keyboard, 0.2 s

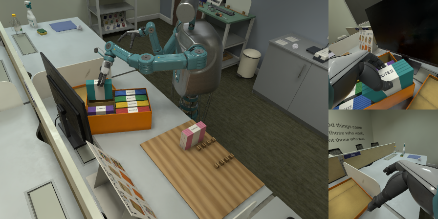R -235 800 1654, -49 70 -52, -80 -12 59, 96, tips 15 -12 123, 21 106 124, 4 106 125. L -346 867 1246, -40 91 -11, -22 2 98, 44, tips 14 -17 124, 21 -76 125, 4 -77 125. Base. Camera 1862, 4 65 76, 100 -7 0

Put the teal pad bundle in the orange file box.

L> a1 f18 w1 x15
